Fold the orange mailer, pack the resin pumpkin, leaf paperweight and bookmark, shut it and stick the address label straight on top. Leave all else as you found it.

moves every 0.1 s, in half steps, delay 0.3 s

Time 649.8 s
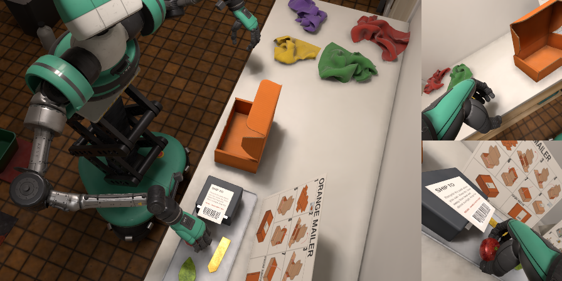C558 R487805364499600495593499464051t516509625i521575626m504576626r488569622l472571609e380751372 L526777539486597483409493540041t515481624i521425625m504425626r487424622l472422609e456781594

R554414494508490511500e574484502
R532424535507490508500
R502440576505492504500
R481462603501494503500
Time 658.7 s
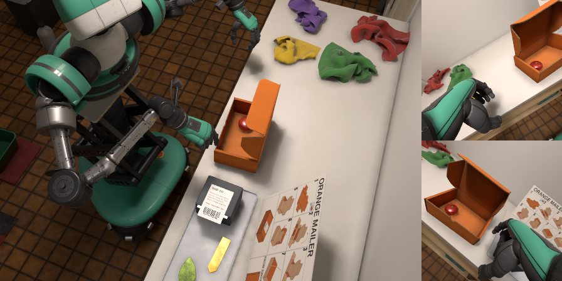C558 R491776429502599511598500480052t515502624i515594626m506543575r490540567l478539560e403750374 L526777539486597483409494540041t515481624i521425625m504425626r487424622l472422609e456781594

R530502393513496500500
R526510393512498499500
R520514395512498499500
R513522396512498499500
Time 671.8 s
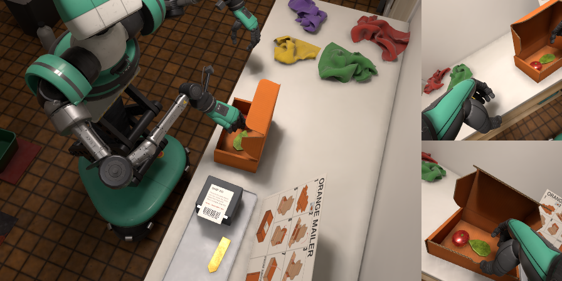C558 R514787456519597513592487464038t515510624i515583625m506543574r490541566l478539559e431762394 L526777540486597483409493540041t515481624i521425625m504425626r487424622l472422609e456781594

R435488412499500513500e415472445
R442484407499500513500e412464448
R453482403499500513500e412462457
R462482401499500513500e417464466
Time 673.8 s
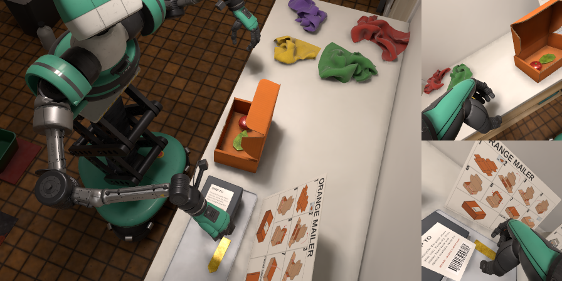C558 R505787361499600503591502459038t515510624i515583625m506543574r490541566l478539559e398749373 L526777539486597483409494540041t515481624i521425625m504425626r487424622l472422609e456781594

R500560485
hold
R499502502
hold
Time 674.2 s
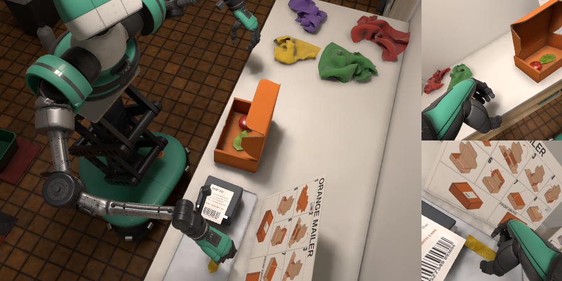C558 R506804351500600500590500457038t515510624i515583625m506543574r490541566l478539559e400754375 L526777539486597483409494540041t515481624i521425625m504425626r487424622l472422609e456781594

hold
hold
hold
hold
hold
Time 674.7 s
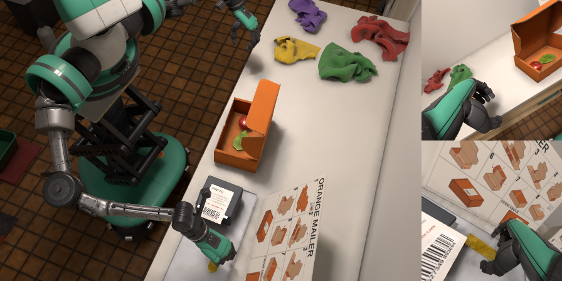C558 R506805351501600500590499457038t515510624i515583625m506543574r490541566l478539559e400756375 L526777539486597483409494540041t515481624i521425625m504425626r487424622l472422609e456781594

hold
hold
hold
R497498501
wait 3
Ri500501500
Rt500495501i500507501
Rt500487500i500515500
Rt500481499i501518499
Rt500483498i501514498
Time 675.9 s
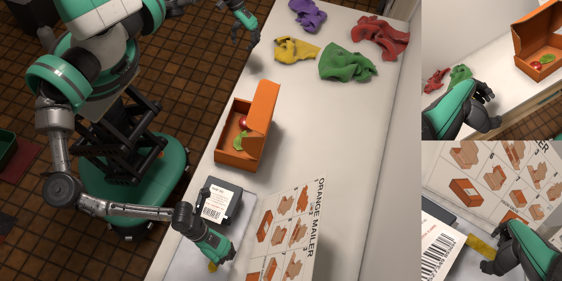C558 R506805351501600500590499457038t515510624i515583625m506543574r490541566l478539559e400755375 L526777539486597483409494540041t515481624i521425625m504425626r487424622l472422609e456781594

hold
hold
hold
hold
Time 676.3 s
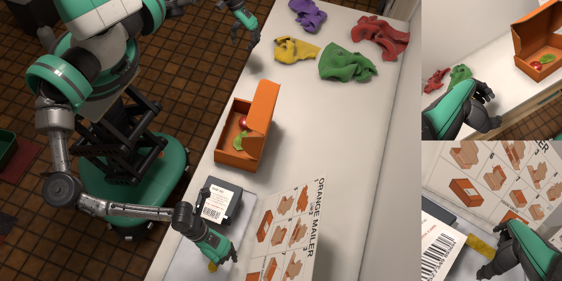C558 R506805351501600500590499457067t515491624i515603625m506543574r490541566l478539559e400755375 L526777539486597483409494540041t515481624i521425625m504425626r487424622l472422609e456781594

Rt500505501i500495501
Rt500511501i500489501
Rt500515501i500488501
Rt500513497i500491499
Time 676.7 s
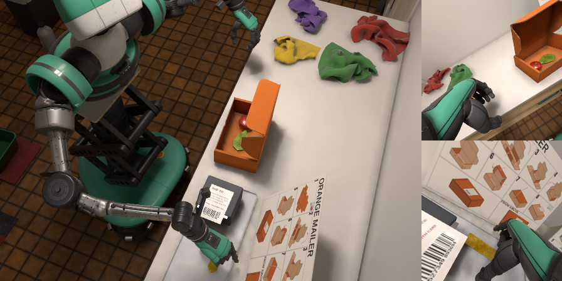C558 R506805351501600500590499457071t515488623i516605624m506543574r490541566l478539559e400755375 L526777539486597483409494540041t515481624i521425625m504425626r487424622l472422609e456781594

Rt500511491i500491490
Rt500512483i500488484
Rt500509486i500490484
Ri500497493
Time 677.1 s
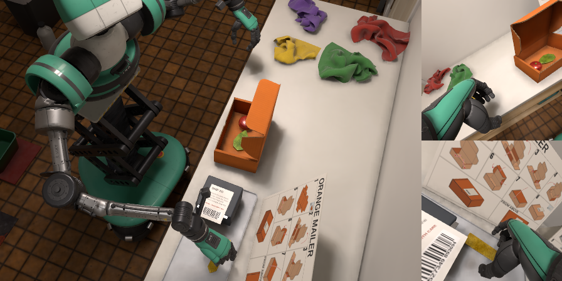C558 R506805351501600500590499457047t516505623i516590625m506543574r490541566l478539559e400755375 L526777539486597483409494540041t515481624i521425625m504425626r487424622l472422609e456781594

Rt500502498i500499498
Rt500505500i500496499m500500499
Rt500501499i500499498m500500501
Rt500503499i500498499m500500499
Rt500499499i500501500m500500501
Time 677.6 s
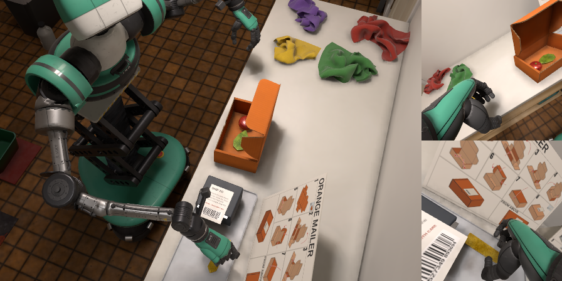C558 R506805351501600500590499457030t516516607i516578609m506543574r490541566l478539559e400755375 L526777539486597483409494540041t515481624i521425625m504425626r487424622l472422609e456781594

hold
hold
hold
hold
Ri500499500
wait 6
R500502500
R500504500
R500508500
R500508500
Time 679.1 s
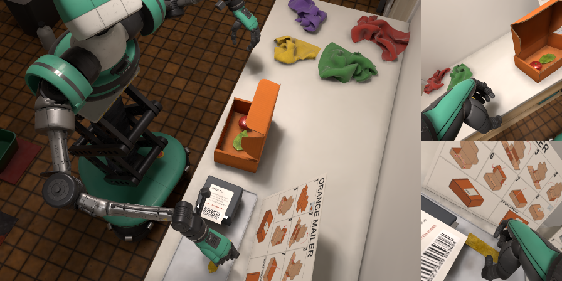C558 R506805351501600500590499457027t516518606i516576608m506543575r490541566l478539559e400755375 L526777539486597483409494540041t515481624i521425625m504425626r487424622l472422609e456781594

R500508500
R500508500
R499508502
R499508502
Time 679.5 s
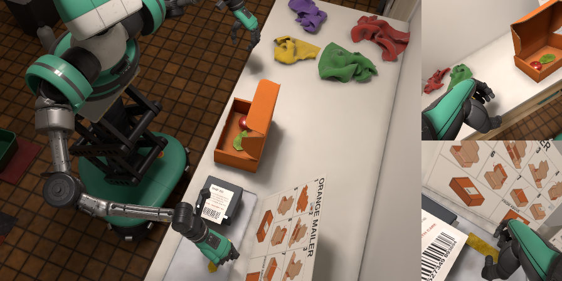C558 R506806351501600500590500457027t516518606i516576608m506543575r490541566l478539559e400756375 L526777539486597483409494540041t515481624i521425625m504425626r487424622l472422609e456781594

R500506500
hold
hold
hold
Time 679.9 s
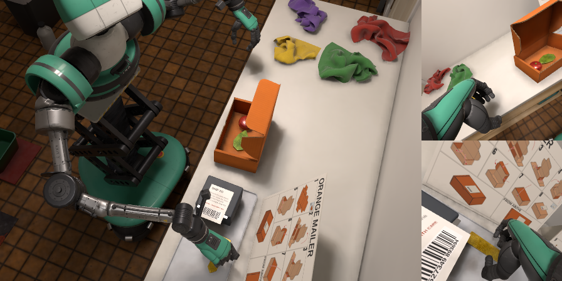C558 R506808351500600500590500457027t516518606i516576608m506543575r490541566l478539559e400757375 L526777539486597483409494540041t515481624i521425625m504425626r487424622l472422609e456781594

R500500500
R498506499
R499510497
R499512497
R501512498
R500512500
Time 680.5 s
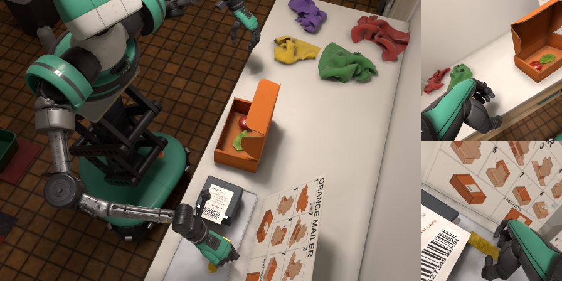C558 R506809351501600500590499457027t516518606i516576608m506543575r490541566l478539559e400757375 L526777539486597483409494540041t515481624i521425625m504425626r487424622l472422609e456781594

R498512499
R498512499
R500512500
R500510500e500496500
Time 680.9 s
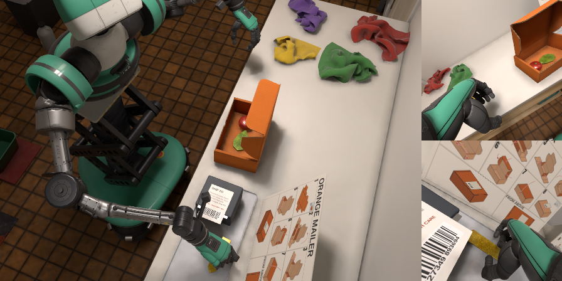C558 R506812351501600500590500457027t516518606i516576608m506543575r490541566l478539559e400758376 L526777539486597483409494540041t515481624i521425625m504425626r487424622l472422609e456781594

R500510500
R500510500
R499514502
R500498500i500501500
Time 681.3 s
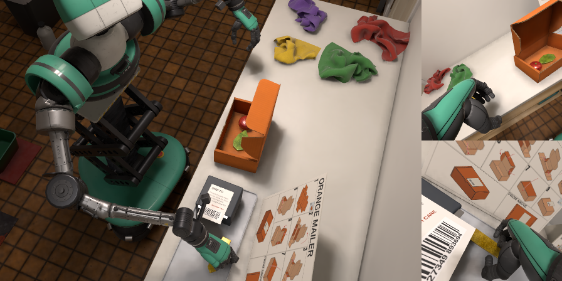C558 R506814351500600500590500457027t516518606i516576608m506543575r490541566l478539559e401758376 L526777539486597483409494540041t515481624i521425625m504425626r487424622l472422609e456781594

hold
R500498500500500500500
L500498500
Ri500500501
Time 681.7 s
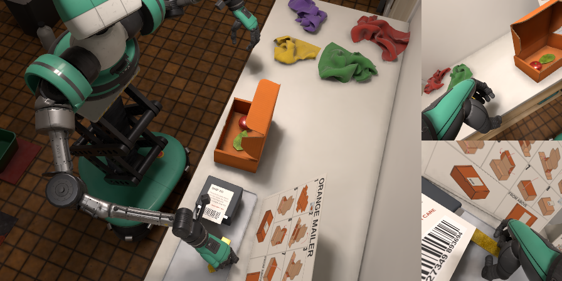C558 R506815350501600500590499457027t516518606i516576607m506543575r490541566l478539559e401758376 L526777540486597483409494540041t515481624i521425625m504425626r487424622l472422609e456781594

hold
R500500500t501504500i501496500
Rt501505500i501495500
Ri501495500
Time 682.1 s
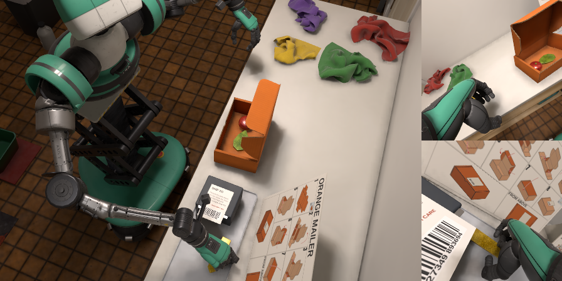C558 R506814350501600500590499457027t516518606i516576607m506543575r490541566l478539559e401758376 L526777539486597483409494540041t515481624i521425625m504425626r487424622l472422609e456781594

Ri500495500
Rt500501500i500495500
Rt500501500i500495500
Rt500503500i500495500
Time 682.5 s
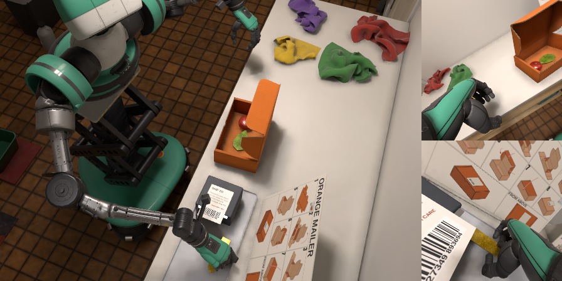C558 R506815350501600500590499457021t517522606i517572608m506543575r490541566l478539559e401758376 L526777539486597483409494540041t515481624i521425625m504425626r487424622l472422609e456781594

Rt501504500i501495500
Rt500501500i500499500
Rt500502499i500498499m500500499
R500502500t500503499i500496498m500500497r500500497l501501498
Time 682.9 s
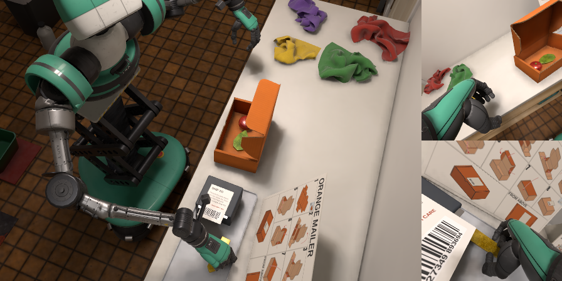C558 R506815350501600500590499457016t517524606i517566608m506543575r490541566l478539559e401758376 L526777539486597483409494540041t515481624i521425625m504425626r487424622l472422609e456781594

Rt500503499i501496498
R500504500t500504499i501494498m500500497r500500497l501500497
Rt500504498m500500497r500500497l500500498
Rm500500497l500500498
Rm500500497r500500497l501501498
